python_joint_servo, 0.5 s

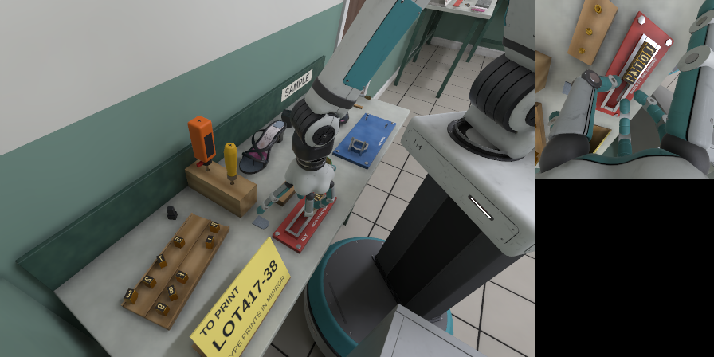R joints 5 23 133 -11 31 -104, 405 -58 869, -12 -9 -99, -33 94 -5, 30, tips 0 -23 147, 112 -37 130, 13 18 147, -14 19 147, -112 -36 130. Torso joints 694. Base. Camera 619 338 1379, -19 -68 -71, -97 23 4
arm.servo_j([0.094, 0.403, 2.314, -0.200, 0.548, -1.823])
arm.gripper.move(0.030)
arm.move_thumb(0.000, -0.023, 0.147)
arm.move_index(0.112, -0.037, 0.130)
arm.move_middle(0.013, 0.018, 0.147)
arm.move_ring(-0.014, 0.019, 0.147)
arm.move_little(-0.112, -0.036, 0.130)
torso.move(0.694)
base.move(0.000, 0.000, 0.000)

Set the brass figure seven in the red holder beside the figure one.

arm.servo_j([0.059, 0.450, 2.052, -0.103, 0.734, -1.832])
arm.gripper.move(0.029)
arm.move_index(0.114, -0.037, 0.128)
arm.move_middle(0.014, 0.019, 0.147)
arm.move_ring(-0.013, 0.018, 0.147)
arm.move_little(-0.112, -0.037, 0.129)
